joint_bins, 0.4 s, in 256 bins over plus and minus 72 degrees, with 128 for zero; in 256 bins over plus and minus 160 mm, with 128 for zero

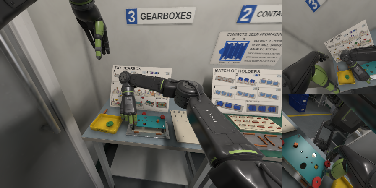R joints 99 26 -98 64 131 -111 -118, 471 -167 62, -2 -2 -100, -95 32 1, 28, tips 15 25 124, 24 67 125, 6 69 125, -10 40 66, -21 39 60. L joints 132 -10 -82 32 96 -92 27, 523 -83 390, -1 0 -100, -94 34 1, 96, tips 15 12 123, 21 -106 124, 4 -106 125, -13 -107 121, -28 -104 102. Torso joints 258. Base. Camera 105 -40 445, 79 -37 -50, -42 -91 0

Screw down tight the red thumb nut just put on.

128 130 128 129 129 130 133 12 128 130 128 128 126 128 128 126 128 128 128 128 128 128 128 128 128 128 128 128 128 128 255 128 128 128 128 128 128 128 128 128 128 128 128 128 128 128 128 128 128 128
